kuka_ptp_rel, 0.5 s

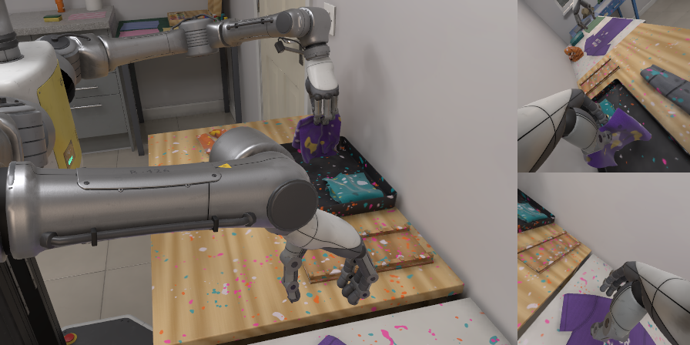R joints 87 110 -94 105 -81 48 -168, 514 -497 981, -8 1 -100, 100 0 -8, 59, tips 12 13 134, 25 88 135, 7 88 135, -11 89 131. L joints 80 42 -57 82 97 -79 -36, 716 96 971, 8 21 -97, 0 98 21, 1, tips 18 -45 132, 24 -62 134, 6 -62 135, -11 -58 131. Torso joints 636. Base. Camera 350 -932 1427, 17 85 -49, 98 -22 -4

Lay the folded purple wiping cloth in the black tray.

R: PTP_REL {A1 0.03, A2 0.05, A3 0.03, A4 0.01, A5 0.03, A6 0.06, A7 -0.03}
R: GRIP(58.9)
L: PTP_REL {A1 0.31, A2 0.26, A3 -0.97, A4 -9.06, A5 1.01, A6 -0.99, A7 -9.49}
L: GRIP(0.0)
